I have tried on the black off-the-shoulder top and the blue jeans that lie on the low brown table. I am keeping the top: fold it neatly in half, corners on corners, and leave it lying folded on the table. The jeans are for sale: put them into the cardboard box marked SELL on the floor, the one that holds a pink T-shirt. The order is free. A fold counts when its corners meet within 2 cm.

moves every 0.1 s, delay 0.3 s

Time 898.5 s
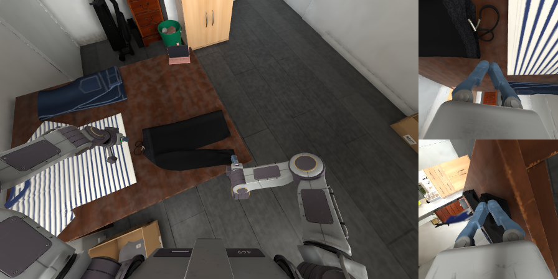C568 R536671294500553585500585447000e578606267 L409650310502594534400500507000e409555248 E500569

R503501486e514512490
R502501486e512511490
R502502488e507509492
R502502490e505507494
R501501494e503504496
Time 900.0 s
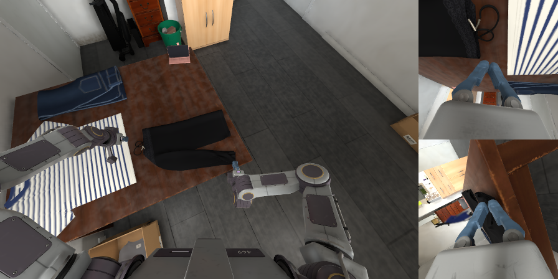C568 R537671287501553585500585447004e586614261 L409650310502594534400500507000e409555248 E500569

R491473520
R484474538500500500505
R475479547
R469485545
R474491530
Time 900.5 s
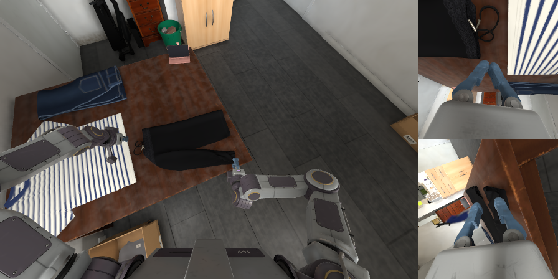C568 R535664288501554584499584446024e592616257 L409650310502594534400500507000e409555248 E500569

R484495516
hold
hold
hold
hold
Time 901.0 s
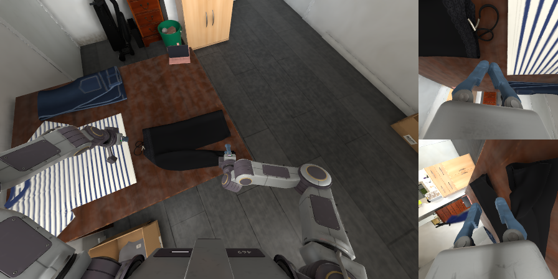C568 R526659302501554584499584446026e585615261 L409650310502594534400500507000e409555248 E500569

R499502499494498503500e503499498
R499503498487497505503
R499503498481496506503e508514490
R499504498479496507500
R499504498478496507500
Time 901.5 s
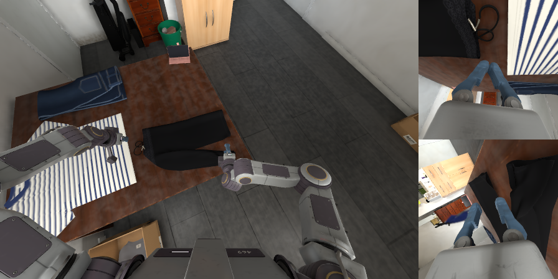C568 R526659302499556583499583444026e585614261 L409650310502594534400500507000e409555248 E500569

R499504498478496507500e503491503
R499504497477496507500e504483508
R499503497477496506500e505478510
R499503496477496506500e504477510
R499503497477496506503e503477509
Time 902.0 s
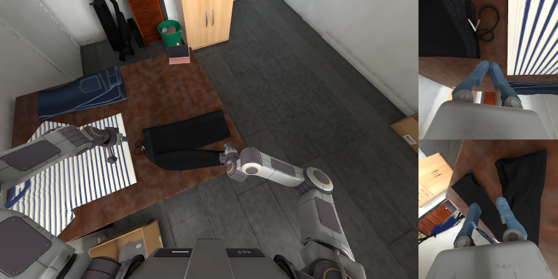C568 R525661301489576564496563423029e587617258 L409650310502594534400500507000e409555248 E500569

R499503497477496506500e502477509
R499502497477496506500
R499501496477496506500e496480509
R498501496477497506500e494481509
R498501496477497505500e491480510
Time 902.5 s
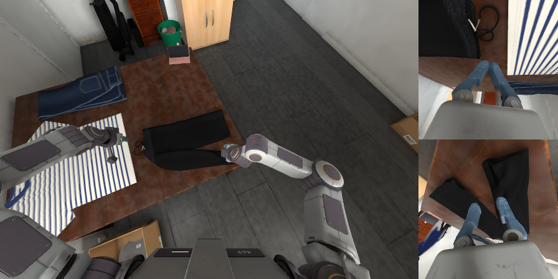C568 R525663300480590539496539408029e588609262 L409650310502594534400500507000e409555248 E500569

R499500497478497505500e489481510
R500500498484498504500
R500499499
R500500499496499501500
hold
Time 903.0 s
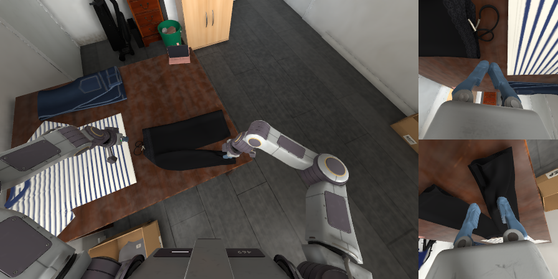C568 R524663298472596506499506400032e586601266 L409650310502594534400500507000e409555248 E500569

R500500500
hold
R500501500499500500500
R497506501495500499500
R495513501490499498500e477496509
R495518502486498497500e467492512
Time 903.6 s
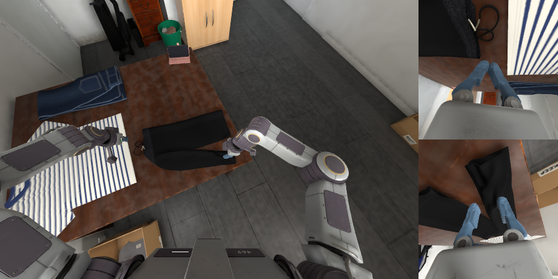C568 R524663298470595500500500400032e585599267 L409650310502594534400500507000e409555248 E500569

R496520502486498496500e463491512
R499517501490499496500e471494508
R500513501e482497504
R501508500
hold
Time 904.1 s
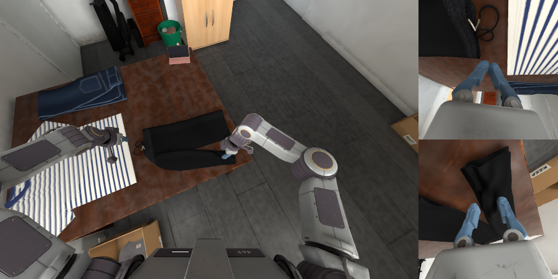C568 R523668298473595487502487401032e576598270 L409650310502594534400500507000e409555248 E500569

R501502500500500500500
R500501500500500500490
hold
hold
R500501500
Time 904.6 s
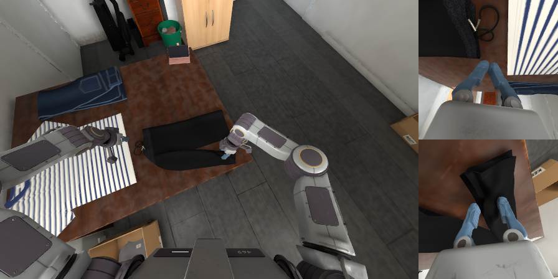C568 R523672299475595483502482402032e572597271 L409650310502594534400500507000e409555248 E500569

hold
hold
R500500500500500500490
hold
R500501500500500500491
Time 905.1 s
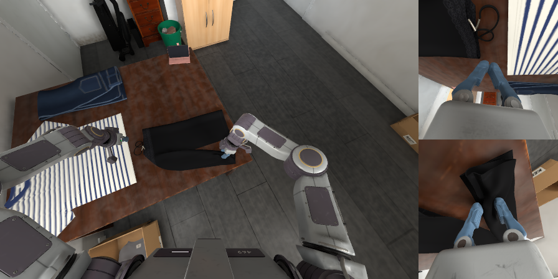C568 R523672299475595483502482402022e571597271 L409650310502594534400500507000e409555248 E500569

hold
R500501500500500500497
hold
hold
hold
